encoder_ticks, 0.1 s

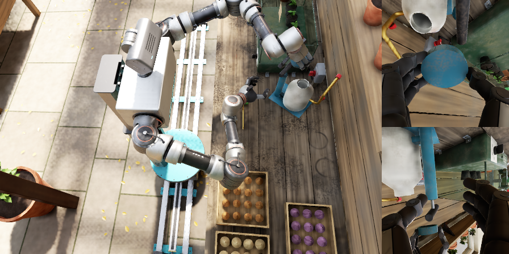R joints 76 20 -111 114 -9 -50 5, 548 134 1038, 63 69 -37, -74 67 0, 58, tips 0 -39 145, 23 36 147, 0 37 147, -23 37 146. L joints 101 25 -91 93 74 -101 14, 703 191 1189, 35 30 -89, -64 77 0, 65, tips 0 41 144, 23 -34 146, 0 -42 147, -23 -34 146. Torso joints 755. Base. Camera 397 -626 2253, -14 39 -91, 99 9 -11
2917,2270,780,3343,1943,1484,2104,58,0,-39,145,23,36,147,0,37,147,-23,37,146,3202,2335,1012,3101,2888,898,2207,65,0,41,144,23,-34,146,0,-42,147,-23,-34,146,755,0,0,2048

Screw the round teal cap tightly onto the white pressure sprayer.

2918,2264,780,3339,1947,1481,2103,58,0,-39,144,23,37,147,0,37,147,-23,36,147,3201,2342,1013,3105,2887,901,2204,50,0,19,140,23,-24,145,0,-22,144,-23,-26,145,755,0,20,2025
